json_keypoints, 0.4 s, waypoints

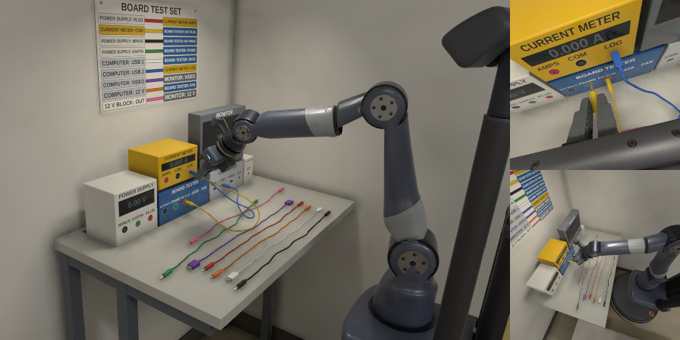R 641 94 158, 67 -2 -74, -2 -100 0, 9. Base. Camera -85 1008 569, 49 -81 -32, -85 -53 6
{"arm": {"points": [560.3, 95.7, 246.7, 641.0, 108.3, 157.6, 640.4, 79.2, 157.7]}, "base": [0.0, 0.0, 0.000]}

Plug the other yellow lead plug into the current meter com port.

{"arm": {"points": [590.7, 102.3, 234.3, 671.0, 111.7, 145.1, 671.0, 91.6, 145.2]}}
